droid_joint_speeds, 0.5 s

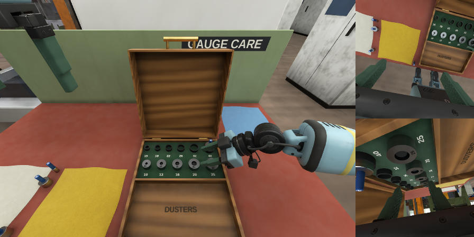R joints 105 56 -100 119 -80 33 -30, 446 -98 97, 14 74 -66, -99 16 -3, 52. L joints 2 139 55 106 -40 96 -129, 365 231 424, 0 0 -100, 0 -100 0, 110. Torso joints 446. Base. Head 0 41. Camera 175 0 517, 75 0 -66, 0 -100 0

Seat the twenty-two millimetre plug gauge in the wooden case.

[0.16, 0.09, 0.05, -0.21, 0.29, 0.58, -0.76, 0.55, 0.00, 0.00, 0.00, 0.00, 0.00, 0.00, 0.00, 0.00, 0.000, 0.000, 0.000, 0.000, 0.00, 0.00]
